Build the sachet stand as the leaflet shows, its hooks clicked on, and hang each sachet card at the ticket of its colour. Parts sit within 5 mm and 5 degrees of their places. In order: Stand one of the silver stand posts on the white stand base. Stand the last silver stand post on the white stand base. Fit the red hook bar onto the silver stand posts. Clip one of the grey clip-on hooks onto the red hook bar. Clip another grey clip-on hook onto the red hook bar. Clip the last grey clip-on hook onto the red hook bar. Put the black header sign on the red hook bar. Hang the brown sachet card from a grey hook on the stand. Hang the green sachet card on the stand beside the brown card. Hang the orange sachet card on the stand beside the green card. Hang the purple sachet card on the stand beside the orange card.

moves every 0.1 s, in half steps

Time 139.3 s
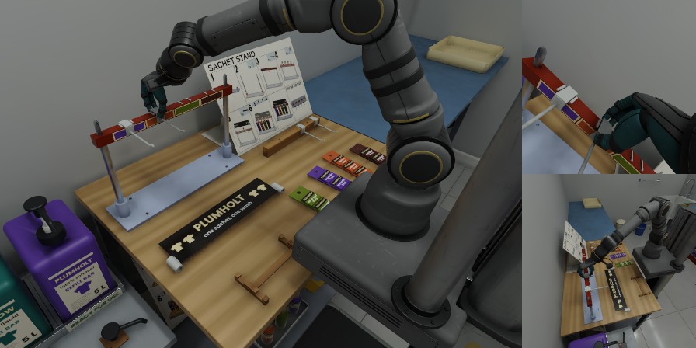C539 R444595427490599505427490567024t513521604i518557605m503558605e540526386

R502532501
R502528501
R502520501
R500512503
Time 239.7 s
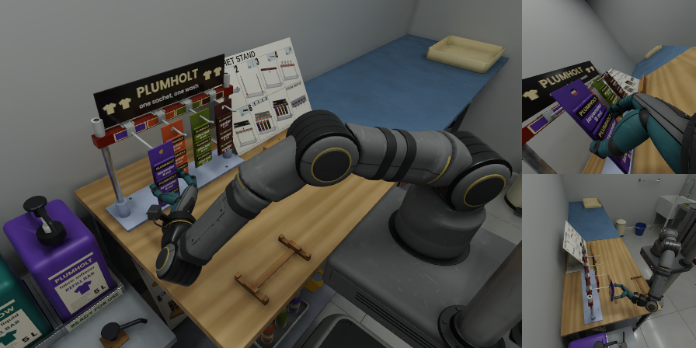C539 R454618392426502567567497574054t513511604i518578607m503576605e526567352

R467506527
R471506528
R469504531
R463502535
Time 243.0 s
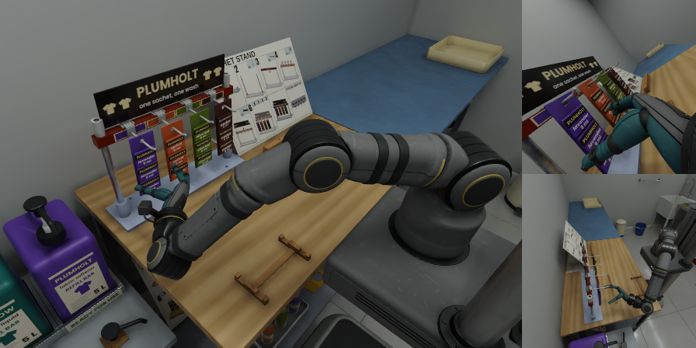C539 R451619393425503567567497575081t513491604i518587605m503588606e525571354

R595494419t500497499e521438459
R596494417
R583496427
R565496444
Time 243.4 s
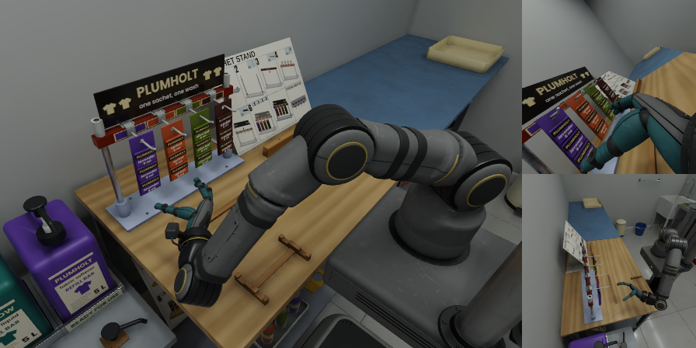C539 R464619382425503566566497575081t513490603i518589604m503590605e528561347

R541498466
hold
R508498496
hold
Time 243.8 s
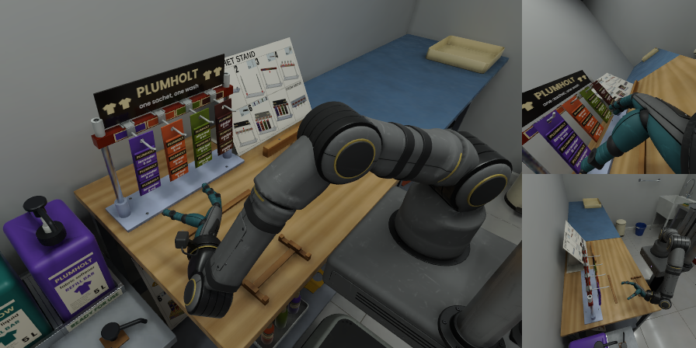C539 R469618377426502567567497574081t513490603i518589604m503590605e530559346

hold
hold
hold
hold
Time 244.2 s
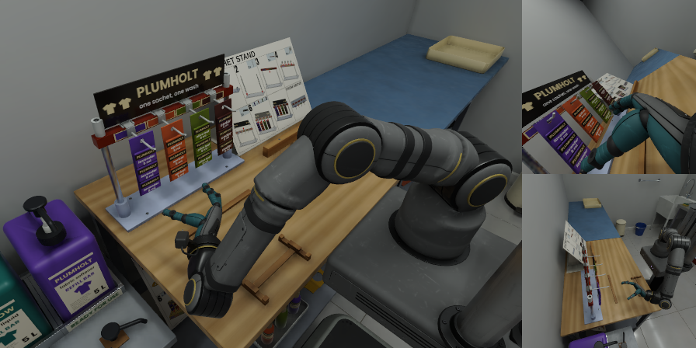C539 R469618377426502567567497574081t513490603i518589604m503590605e530559346

hold
hold
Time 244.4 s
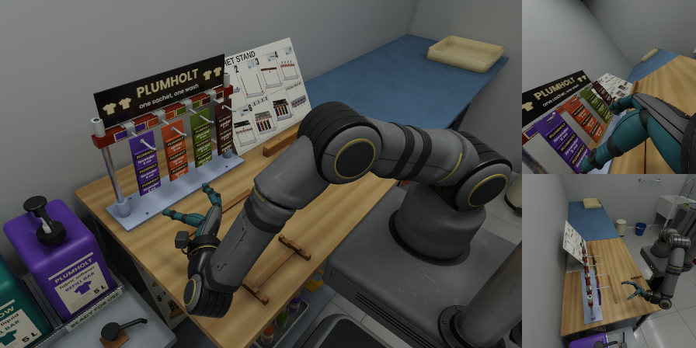C539 R469618377426502567567497574081t513490603i518589604m503590605e530559346

hold
hold
hold
hold
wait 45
done
